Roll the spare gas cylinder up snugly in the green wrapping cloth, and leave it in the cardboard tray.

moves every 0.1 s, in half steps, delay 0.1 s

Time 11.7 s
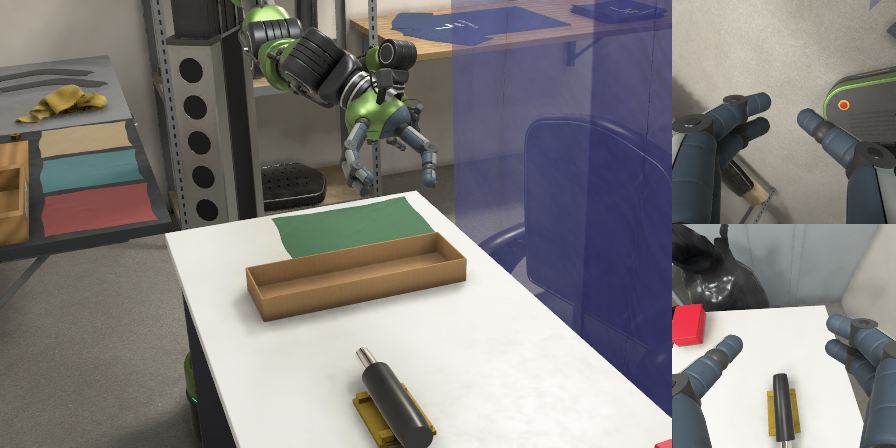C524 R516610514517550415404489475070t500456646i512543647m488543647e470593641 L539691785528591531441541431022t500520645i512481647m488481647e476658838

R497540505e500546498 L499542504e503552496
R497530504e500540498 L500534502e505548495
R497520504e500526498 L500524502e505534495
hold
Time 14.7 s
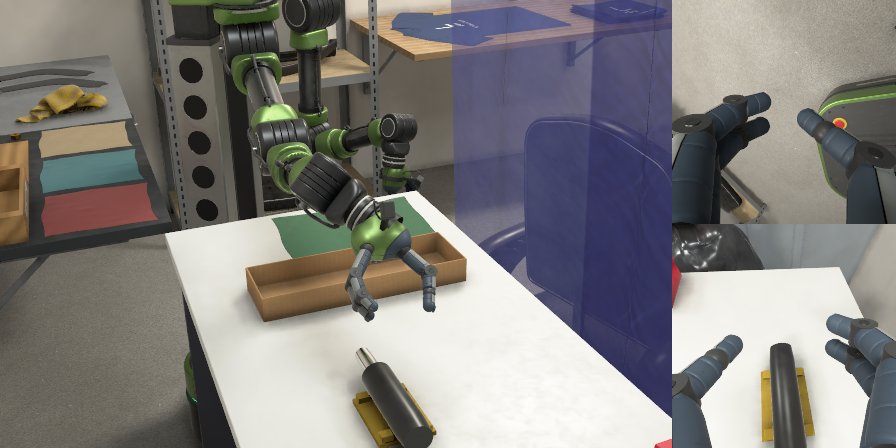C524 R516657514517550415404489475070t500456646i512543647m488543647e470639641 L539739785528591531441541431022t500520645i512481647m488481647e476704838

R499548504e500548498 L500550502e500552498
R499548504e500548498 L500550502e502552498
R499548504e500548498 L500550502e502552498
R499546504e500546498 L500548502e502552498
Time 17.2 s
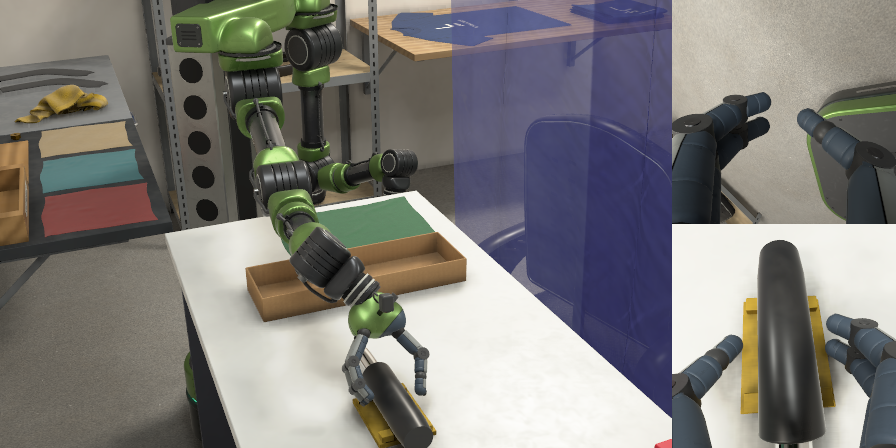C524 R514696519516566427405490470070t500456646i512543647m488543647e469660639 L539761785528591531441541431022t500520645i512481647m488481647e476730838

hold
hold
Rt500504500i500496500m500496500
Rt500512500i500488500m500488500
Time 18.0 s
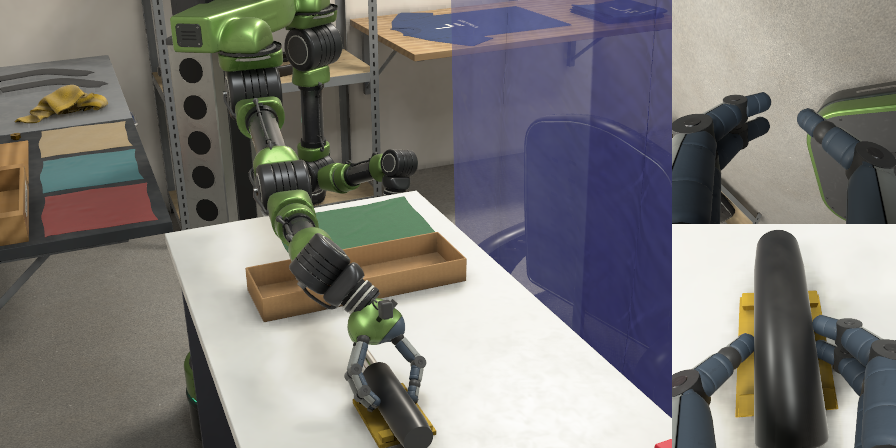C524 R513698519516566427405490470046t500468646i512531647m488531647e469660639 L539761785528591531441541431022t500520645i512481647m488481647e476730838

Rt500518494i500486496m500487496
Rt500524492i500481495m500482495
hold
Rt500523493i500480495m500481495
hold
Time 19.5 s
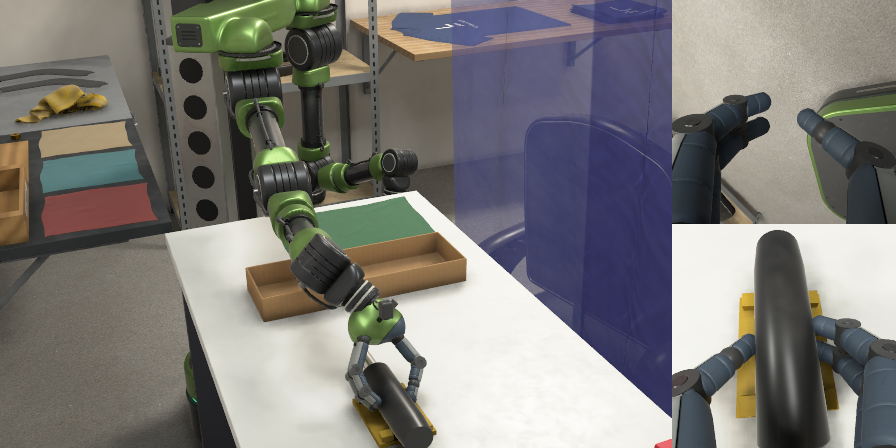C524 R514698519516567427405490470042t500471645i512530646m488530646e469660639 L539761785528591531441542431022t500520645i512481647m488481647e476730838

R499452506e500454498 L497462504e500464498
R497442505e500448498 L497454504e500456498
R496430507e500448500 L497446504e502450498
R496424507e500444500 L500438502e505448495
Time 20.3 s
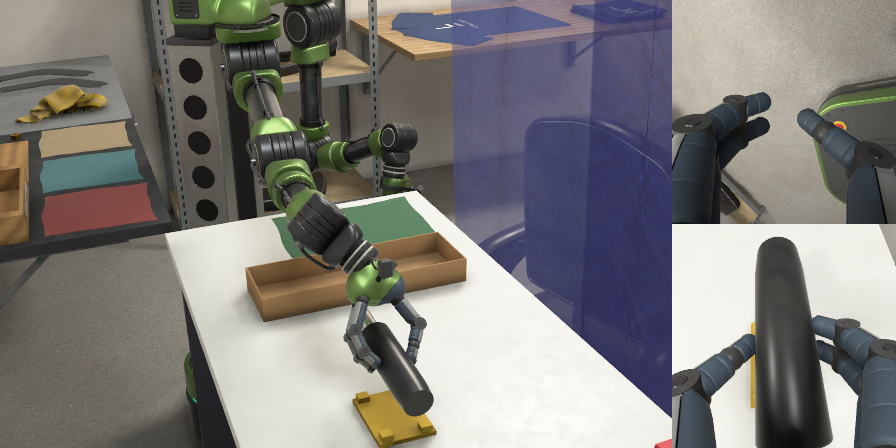C524 R514679519516567427405490470042t500471645i512530647m488530646e469644639 L539743785528591531441541431022t500520645i512481647m488481647e476715838

R497434505e500440498 L500444502e502446498
R497438505e500440498 L499446504e502446498
R499436506e500440498 L497446504e502448498
R498442508e500442498 L497450504e502448498
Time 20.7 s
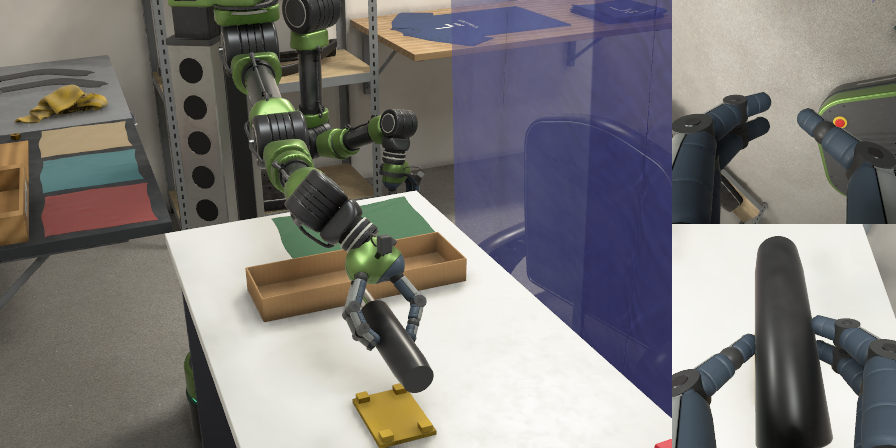C524 R514670518516567427405490470042t500471645i512530647m488530646e469635639 L539733785528591531441542431022t500520645i512481647m488481647e476705837

R498438508e500442498 L500446502e502448498
R498436508e500440498 L500444502e503446496
R497434505e500438498 L500442502e503446496
R497438505e500438498 L499446504e502446498
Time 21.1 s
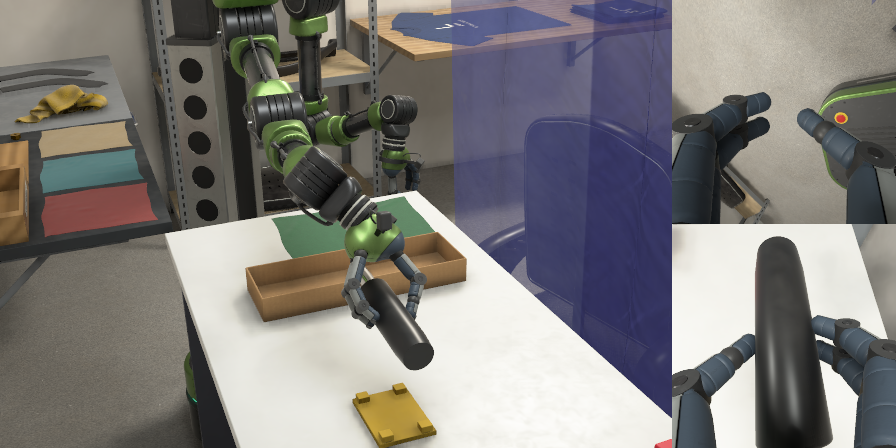C524 R514660519516567427405490470042t500471645i512530647m488530646e469625639 L539724785528591531441542431022t500520645i512481647m488481647e476696838

R497438505e500440498 L499446504e502446498
R498438508e500440498 L499446504e502446498
R498436508e500440498 L498444502e502446498
R498436508e500440498 L498444502e502446498
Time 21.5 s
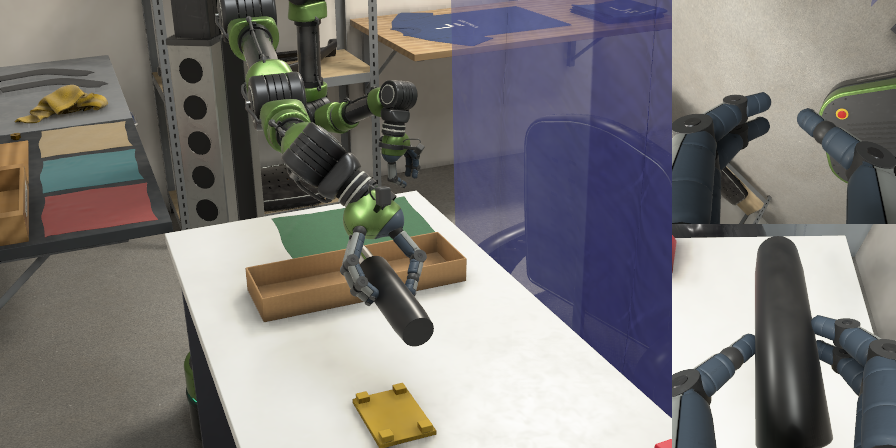C524 R514651518516567427405490470042t500471645i512530647m488530646e469616639 L539714785528591531441542431022t500520645i512481647m488481647e476686838

R496434507e500438498 L497444504e503446496
R496436507e500438498 L499446504e502446498
R496434507e500438498 L499442504e503446496
R498436508e500438498 L499444504e503446496
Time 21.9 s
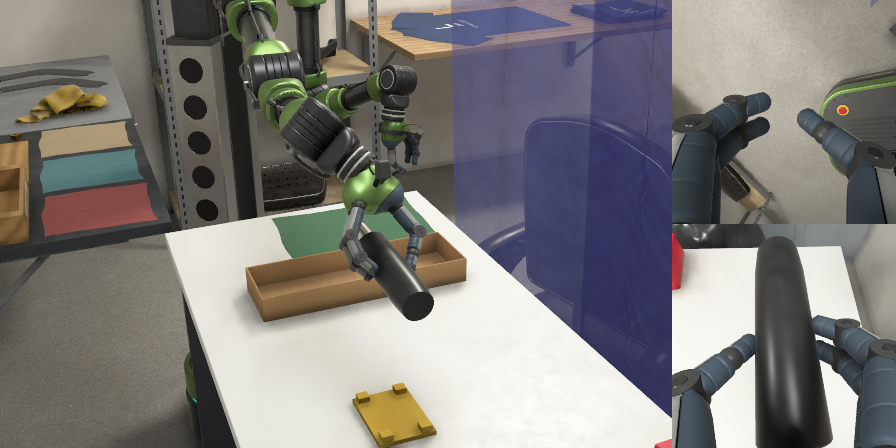C524 R514641518516567427405490470042t500471645i512530647m488530646e469606639 L539705785528591531441542431022t500520645i512481647m488481647e476676838

R498436508e500438498 L500444502e503446496
R498436508e500436498 L500444502e503446496
R496436507e500436498 L497444504e502446498
R497440505e500438498 L497448504e502446498
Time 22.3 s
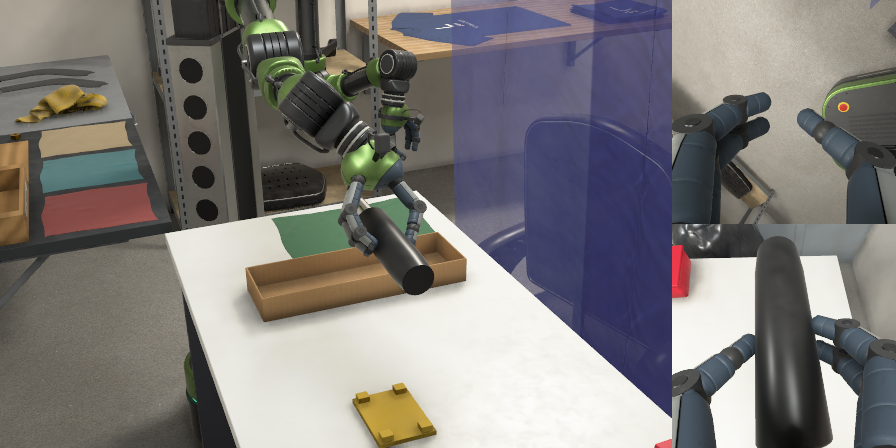C524 R514631519516567427405490470042t500471645i512530647m488530646e469597639 L539695785528591531441542431022t500520645i512481647m488481647e476667838

R496448507e500440498 L497456504e500448500
R498458508e500448498 L499466504e500456500
R498468508e500456498 L499474504e500470498
R498478508
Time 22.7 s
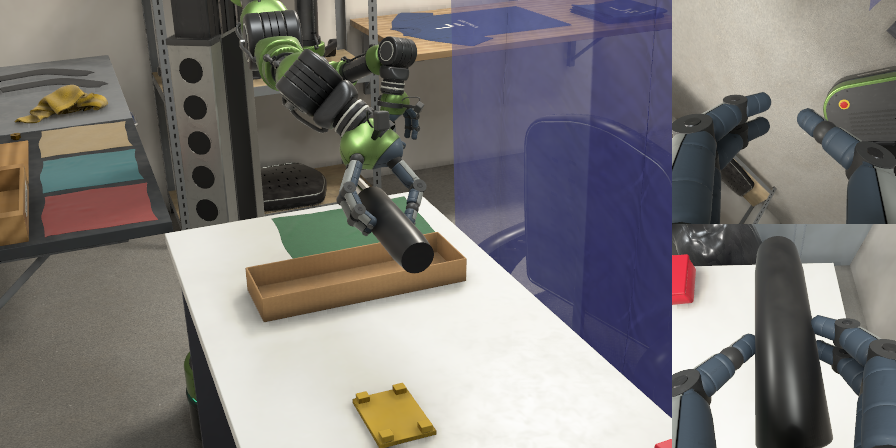C524 R514624518516567427405490470042t500471645i512530647m488530646e469587639 L539688785528591531441542431022t500520645i512481647m488481647e476657838

hold
hold
hold
R503492517503496496500
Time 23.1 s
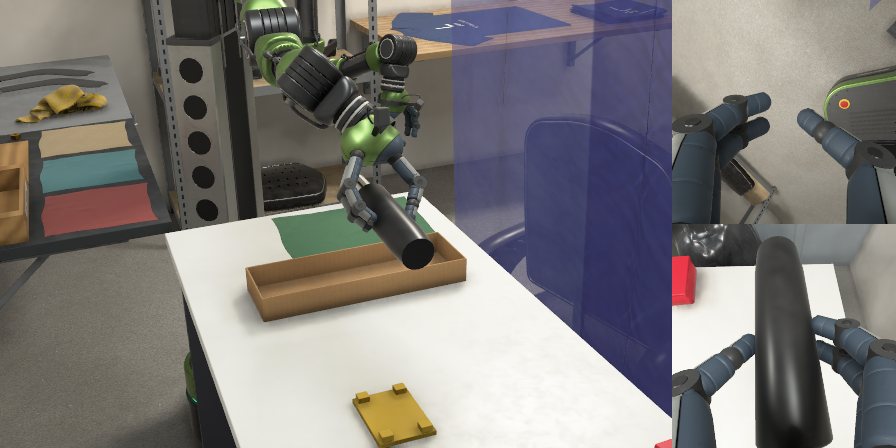C524 R514623518516567427405490470042t500471645i512530647m488530646e469586639 L539687785528591531441542431022t500520645i512481647m488481647e476655838

R509498528508492491500
R519506549516486483500
R527512567523478478500
R538516594528470471500
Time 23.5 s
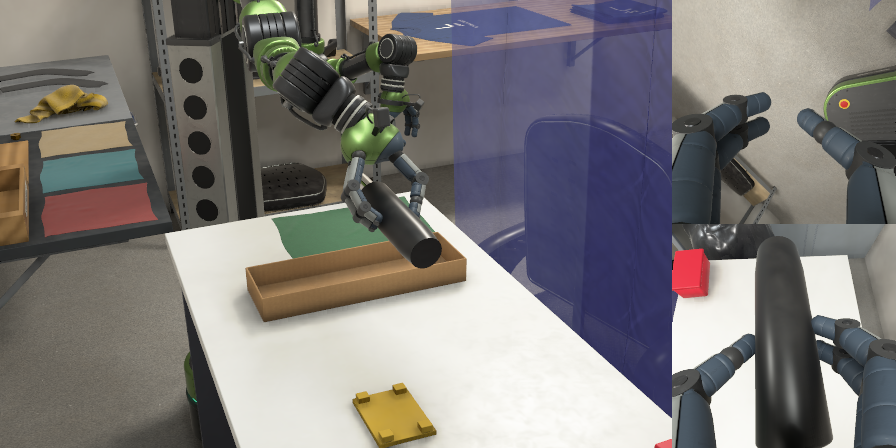C524 R516625523524570432407498464042t500471645i512530647m488530646e468588640 L539687785528591531441542431022t500520645i512481647m488481647e476655838

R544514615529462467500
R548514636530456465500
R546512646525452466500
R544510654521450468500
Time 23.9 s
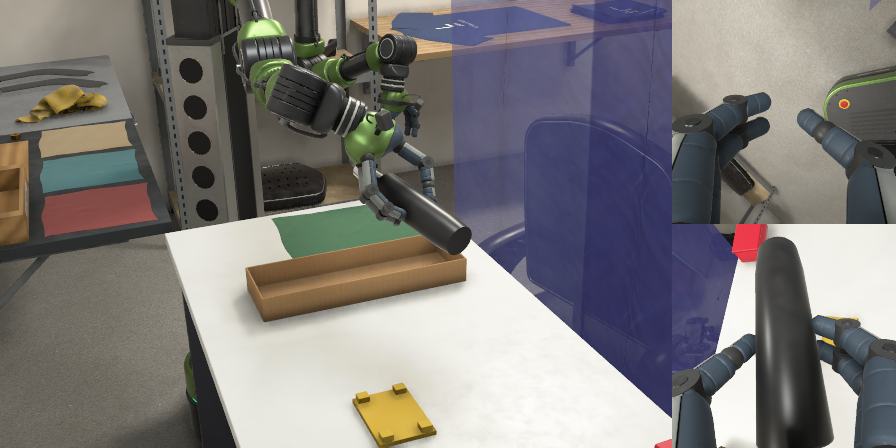C524 R525629543550573454419522446042t500471645i512530647m488530647e466600643 L539687785528591531441542431022t500520645i512481647m488481647e476655838

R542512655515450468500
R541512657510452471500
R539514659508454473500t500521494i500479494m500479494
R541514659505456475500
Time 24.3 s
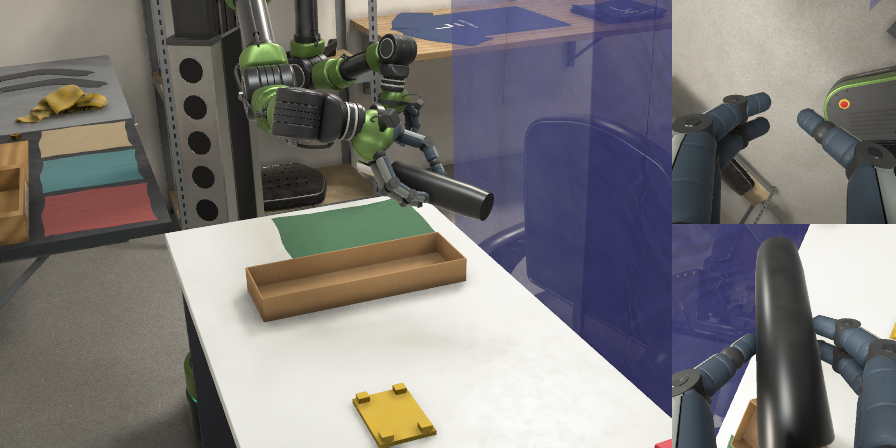C524 R533632569572565477442540429042t500471645i512530647m488530647e464615652 L539687785528591531441542431022t500520645i512481647m488481647e476655838

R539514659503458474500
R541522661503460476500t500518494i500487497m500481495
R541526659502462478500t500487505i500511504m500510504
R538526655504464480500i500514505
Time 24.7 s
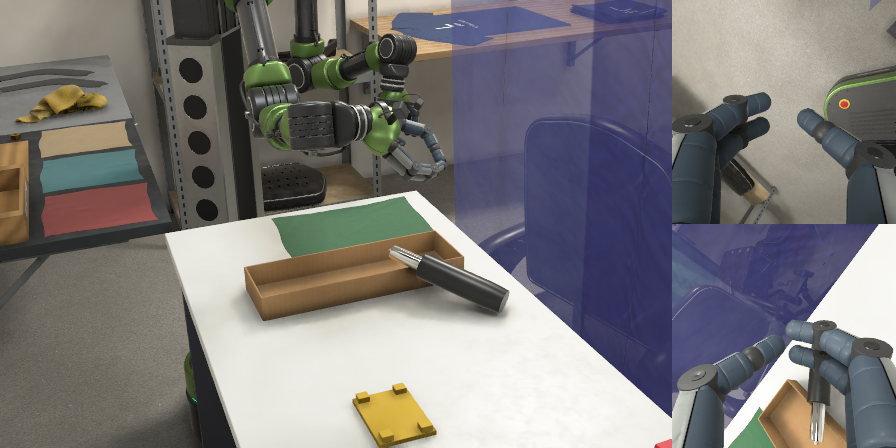C524 R540634597584554497467547418000t500493639i512510642m488510641e465629664 L539687785528591531441541431022t500520645i512481647m488481647e476655838

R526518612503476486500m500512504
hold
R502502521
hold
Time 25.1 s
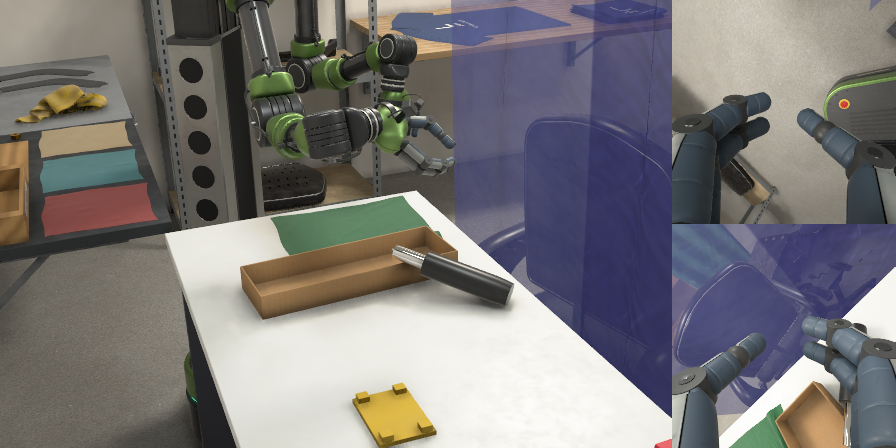C524 R545637614588547508481550415030t500476645i512524646m488523646e466637675 L539687785528591531441541431022t500520645i512481647m488481647e476655838

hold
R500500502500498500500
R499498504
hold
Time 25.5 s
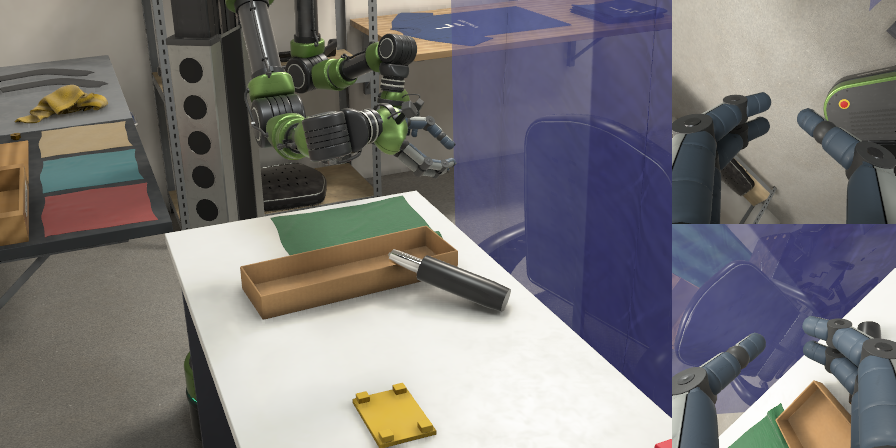C524 R545637614588547509482550415031t500476645i512524646m488524646e466637675 L539687785528591531441541431022t500520645i512481647m488481647e476655838

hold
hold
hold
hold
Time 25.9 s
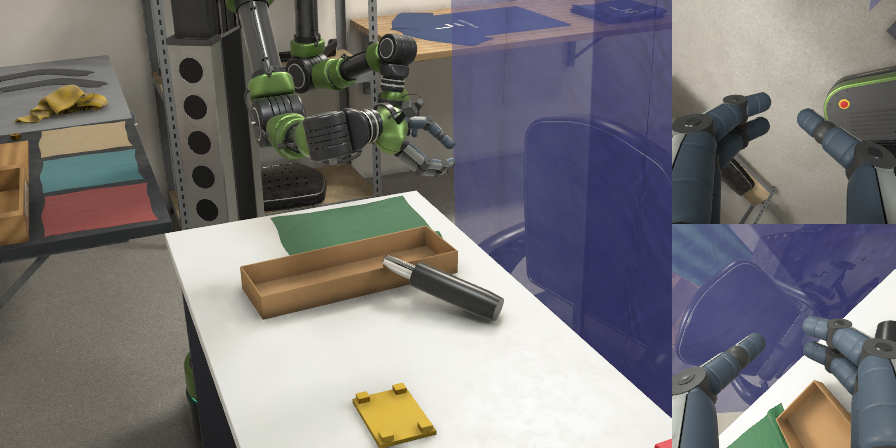C524 R545637615588547510483550415031t500476645i512524646m488524646e466637675 L539687785528591531441541431022t500520645i512481647m488481647e476655838

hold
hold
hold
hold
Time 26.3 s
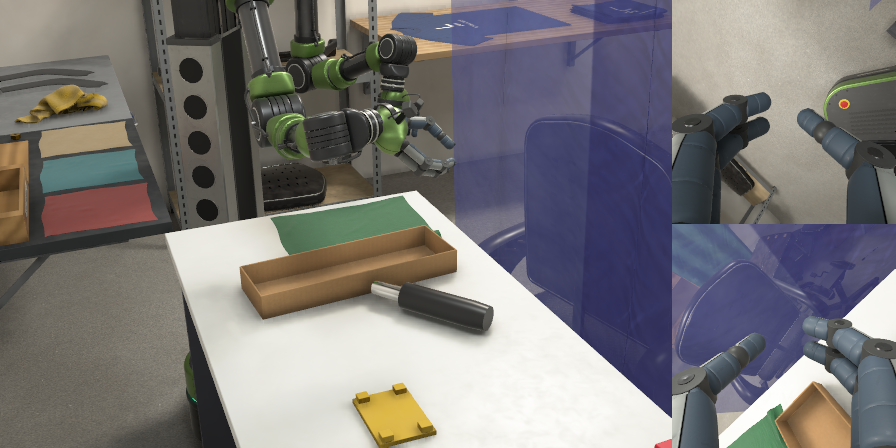C524 R545637614588547510482550415031t500476645i512524646m488524646e466637675 L539687785528591531441541431022t500520645i512481647m488481647e476655838

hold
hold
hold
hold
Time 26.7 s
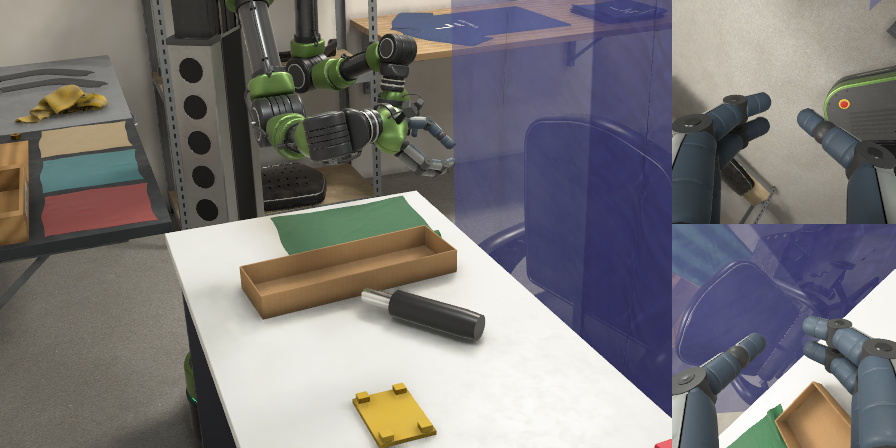C524 R545637614588547510482550415031t500476645i512524646m488524646e466637675 L539687785528591531441541431022t500520645i512481647m488481647e476655838

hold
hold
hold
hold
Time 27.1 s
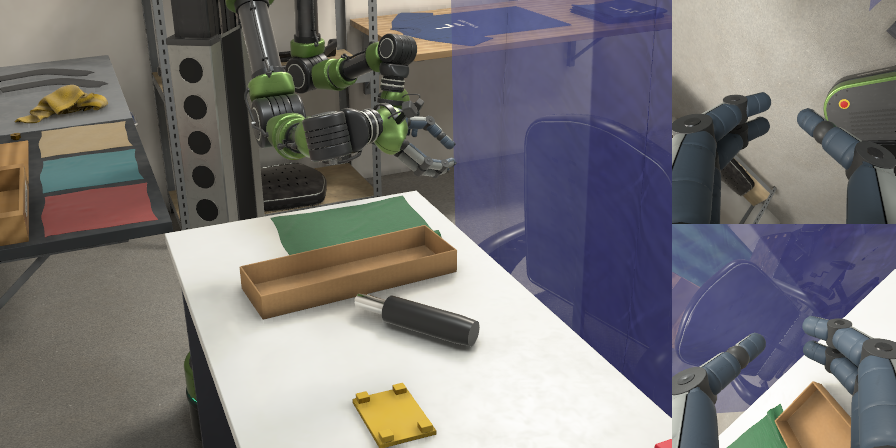C524 R545637614588547510482550415031t500476645i512524646m488524646e466637675 L539687785528591531441541431022t500520645i512481647m488481647e476655838

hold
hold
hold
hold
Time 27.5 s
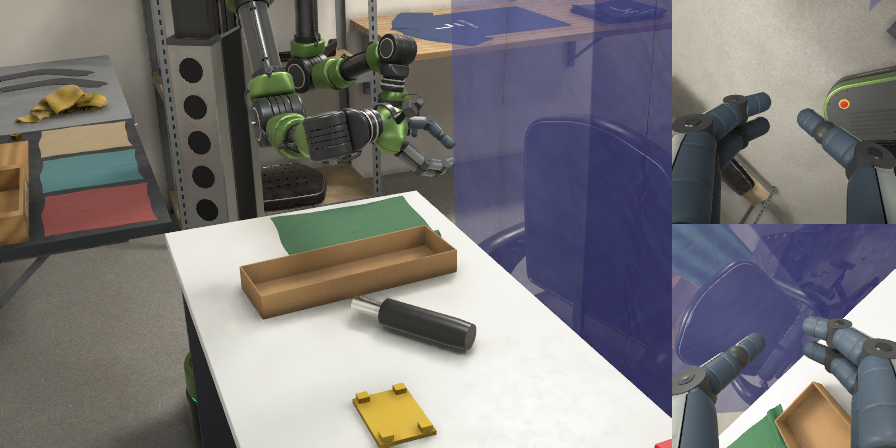C524 R545637614588547510482550415031t500476645i512524646m488524646e466637675 L539687785528591531441541431022t500520645i512481647m488481647e476655838

hold
hold
R501508496490500500500t500491500i500509500m500509500
R505518487475500501500t500482500i500517500m500518500
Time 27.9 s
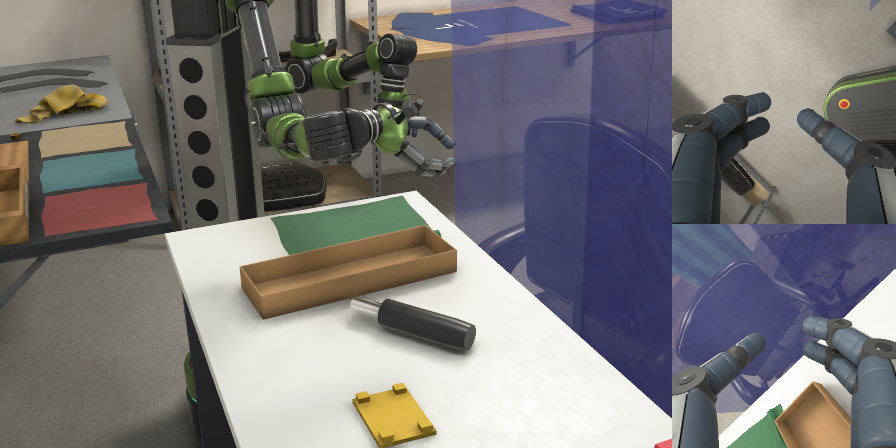C524 R545637614588547510482550415032t500475645i512524646m488524646e466637675 L539687785528591531441541431022t500520645i512481647m488481647e476655838

R511536476452498505500t500482500i500517500m500518500
R515548464433494507500
R515558454412484511500
R515558448397474516500m500502500
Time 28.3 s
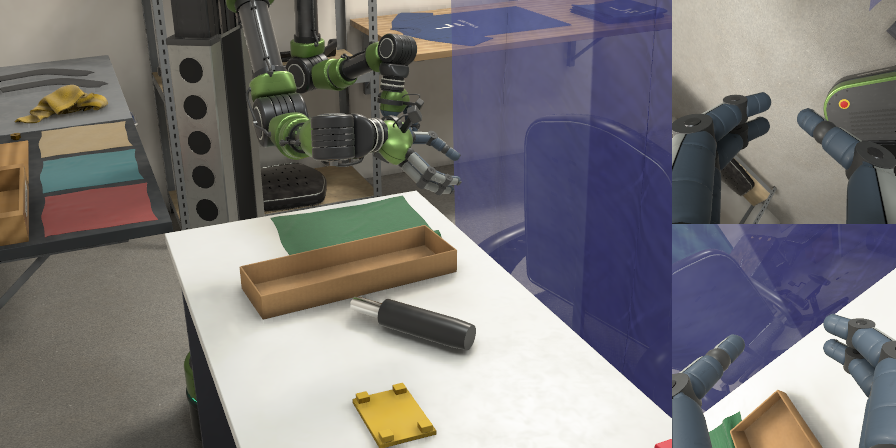C524 R547644609587550497483522404068t500457645i512541646m488542647e467637674 L539687785528591531441541431022t500520645i512481647m488481647e476655838

R511552445390464520500
R507546446391454523500
R503538447394446527500
R498534451399438533500
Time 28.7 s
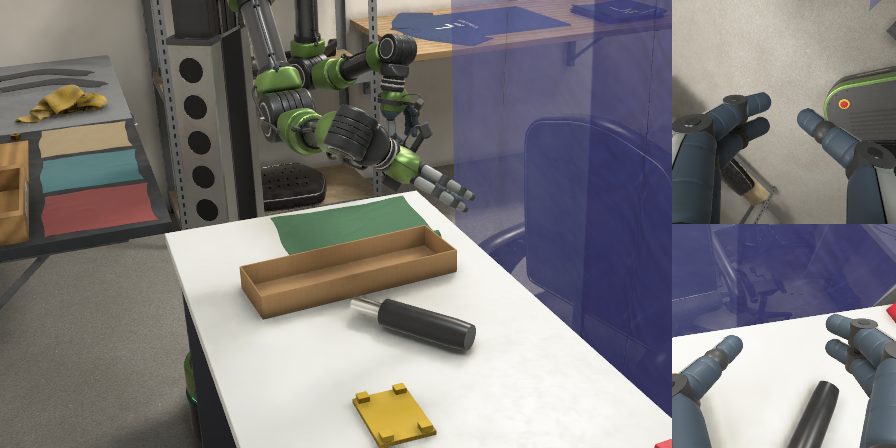C524 R549654599584552482506459409070t500456645i512542646m488543647e471634672 L539687785528591531441541431022t500520645i512481647m488481647e476655838

R491532453404432540500
R484534456409426545500
R476536456414420550500
R470542459421416555500
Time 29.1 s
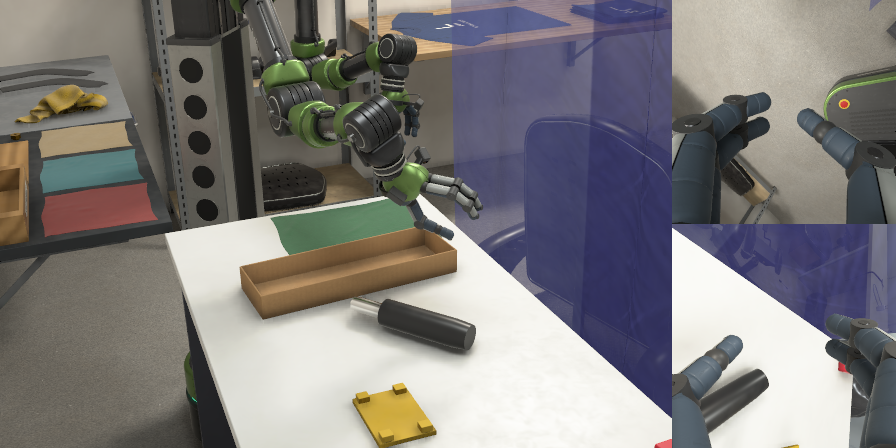C524 R547661590578560484549425457070t500456645i512542646m488543647e476630669 L539687785528591531441541431022t500520645i512481647m488481647e476655838

R461548459426412560500
R455554462433410566500
R448560465439406571500
R445564468446406573500
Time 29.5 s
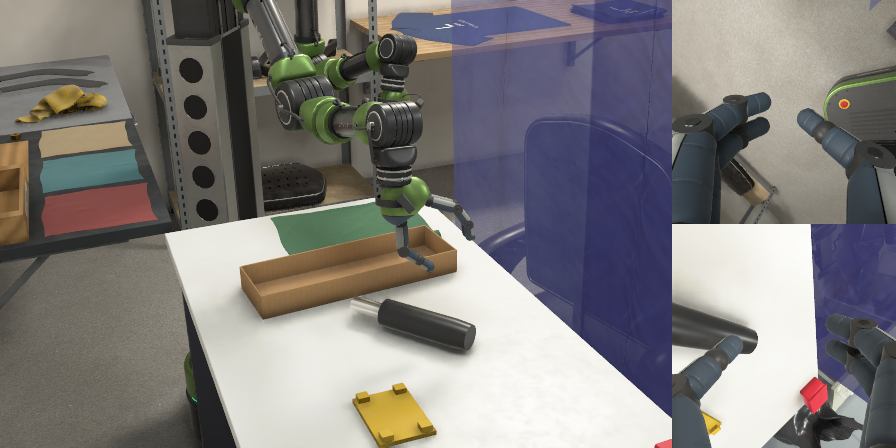C524 R541670583559580491579444523070t500456645i512542646m488543647e480626667 L539687785528591531441541431022t500520645i512481647m488481647e476655838

R446562475455410570500
R451556478462420564500
R464542485472438549500
R475530491481458535500
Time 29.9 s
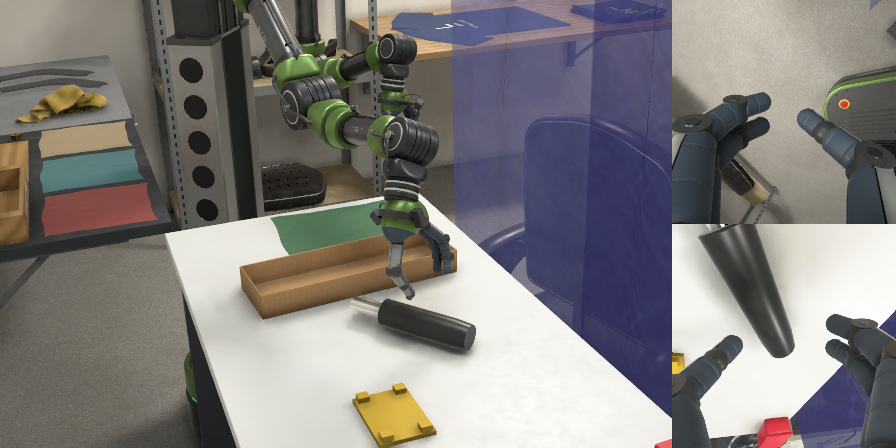C524 R531681578527596491567488573070t500456645i512542646m488543647e483627669 L539687785528591531441541431022t500520645i512481647m488481647e476655838

R486516497490478518500
hold
hold
hold
